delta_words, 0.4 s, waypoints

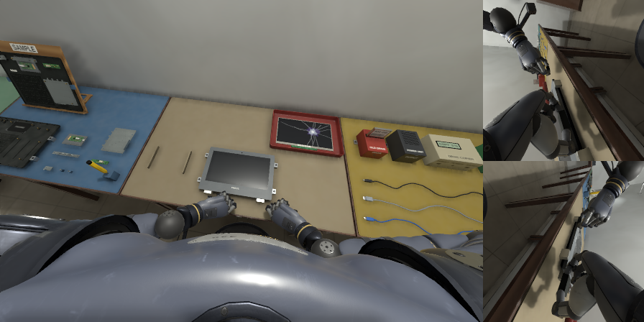R 152 616 134, 21 70 68, -96 0 29, 20, tips 17 21 107, 17 70 108, 6 44 68, -10 40 61, -21 40 55. L -73 614 165, 10 71 70, -99 0 13, 20, tips 17 -22 107, 17 -70 108, 6 -44 68, -9 -40 60, -21 -40 54. Base. Head 5 62. Camera 648, 0 88 47, 100 0 0

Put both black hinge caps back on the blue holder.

R left 61 up 8 away 23 ccw 6 close 15t500512496i502487495m500500496r500501496l500501497 L left 46 up 7 away 26 cw 2 close 15t501488496i502512495m500500496r499499496l500499497 B500500500
